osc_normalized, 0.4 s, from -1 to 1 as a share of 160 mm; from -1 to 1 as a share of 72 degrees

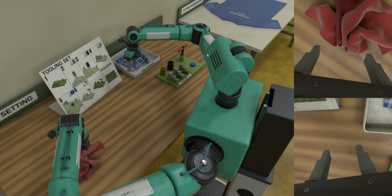R 635 -350 122, 1 14 -99, -6 -99 -14, 46. L 535 277 121, 1 0 -100, 21 -98 0, 82. Base. Camera 27 687 1023, 32 -65 -69, -90 -44 -1

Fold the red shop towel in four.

[-0.172, 0.555, -0.028, -0.029, 0.002, 0.055, 0.03, -0.014, -0.202, -0.052, -0.003, 0.007, 0.408, -0.39, 0.000, 0.000, 0.000]
